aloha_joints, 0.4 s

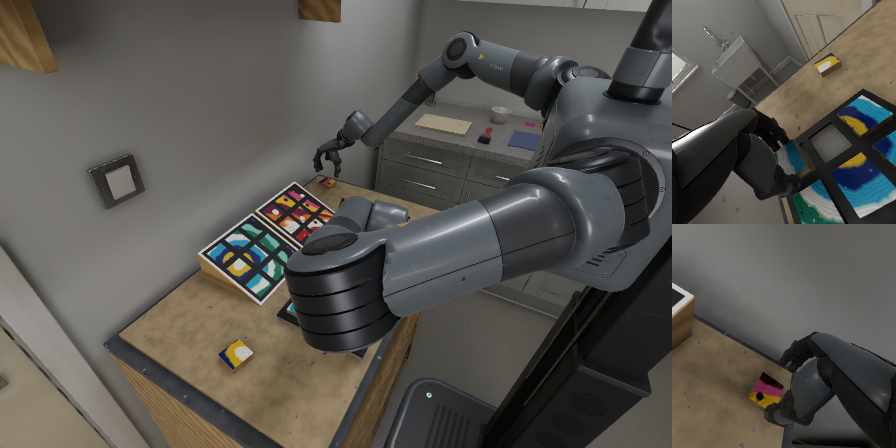R joints 93 50 -142 74 53 -11 100, 723 -322 75, 0 0 -100, 99 -14 0, 62, tips 16 8 124, 27 86 125, 6 86 125, -13 40 66. L joints 61 65 -86 122 -119 100 -15, 349 214 70, -1 -10 -100, 1 -100 10, 45, tips 16 -15 123, 26 -77 124, 6 -76 125, -14 -42 57. Torso joints 778. Base. Camera 186 631 645, 37 -71 -60, -88 -48 3
[1.067, 1.141, -1.496, 2.138, -2.070, 1.740, -0.266, 0.47, 0.016, -0.015, 0.123, 0.026, -0.077, 0.124, 0.006, -0.076, 0.125, -0.014, -0.042, 0.057, 1.615, 0.866, -2.473, 1.286, 0.920, -0.200, 1.737, 0.64, 0.016, 0.008, 0.124, 0.027, 0.086, 0.125, 0.006, 0.086, 0.125, -0.013, 0.040, 0.066, 0.778, 0.000, 0.000, 0.000]

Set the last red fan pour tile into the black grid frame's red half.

[1.062, 1.145, -1.500, 2.132, -2.077, 1.731, -0.270, 0.32, 0.018, -0.029, 0.122, 0.026, -0.071, 0.124, 0.006, -0.068, 0.123, -0.013, -0.042, 0.057, 1.599, 0.868, -2.460, 1.280, 0.905, -0.203, 1.741, 0.64, 0.017, 0.008, 0.124, 0.027, 0.086, 0.125, 0.006, 0.086, 0.125, -0.013, 0.040, 0.067, 0.778, 0.000, 0.000, 0.000]
